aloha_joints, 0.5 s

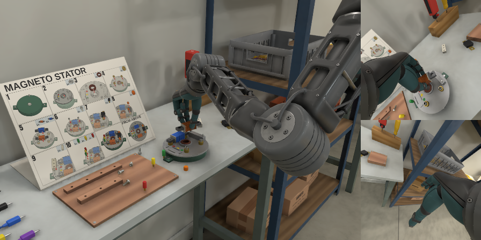R joints 77 31 -103 130 33 -91 103, 384 -29 169, 0 0 -100, 100 1 0, 96, tips 15 -12 123, 21 106 124, 4 106 125, -13 107 122. L joints -27 38 25 117 34 -63 17, 406 499 94, 0 0 -100, -96 -28 0, 20, tips 15 -28 124, 23 -63 125, 6 -63 125, -10 -43 55. Torso joints 468. Base. Camera -501 780 529, 88 -25 -41, -27 -96 1
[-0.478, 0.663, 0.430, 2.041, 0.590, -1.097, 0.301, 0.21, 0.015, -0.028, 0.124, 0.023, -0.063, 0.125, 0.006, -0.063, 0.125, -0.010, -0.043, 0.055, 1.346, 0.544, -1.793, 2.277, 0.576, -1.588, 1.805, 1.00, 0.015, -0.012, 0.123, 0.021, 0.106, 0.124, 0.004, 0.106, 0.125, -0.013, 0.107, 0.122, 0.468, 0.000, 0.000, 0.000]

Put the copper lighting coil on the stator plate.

[-0.518, 0.503, 0.412, 2.116, 0.307, -1.166, 0.542, 0.05, 0.016, -0.039, 0.121, 0.023, -0.057, 0.123, 0.006, -0.057, 0.123, -0.010, -0.043, 0.055, 1.346, 0.543, -1.793, 2.276, 0.575, -1.588, 1.806, 1.00, 0.015, -0.012, 0.123, 0.021, 0.106, 0.124, 0.004, 0.106, 0.125, -0.013, 0.107, 0.122, 0.468, 0.000, 0.000, 0.000]
